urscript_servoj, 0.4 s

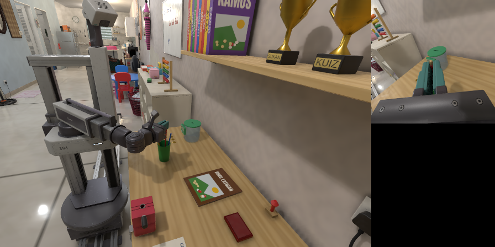R joints -38 56 41 91 -92 94, 324 446 220, -64 77 1, 76 64 -7, 6. Torso joints 467. Base. Camera 1027 298 576, -85 30 -43, 31 95 4
servoj([-0.6631, 0.056, 0.041, 1.5853, -1.6040, 1.6447])
rq_move(240)
set_torso([0.467])
set_base([0.000, 0.000, 0.0000])

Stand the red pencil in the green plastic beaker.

servoj([-0.6632, 0.056, 0.041, 1.5968, -1.6039, 1.6451])
rq_move(255)
set_torso([0.419])
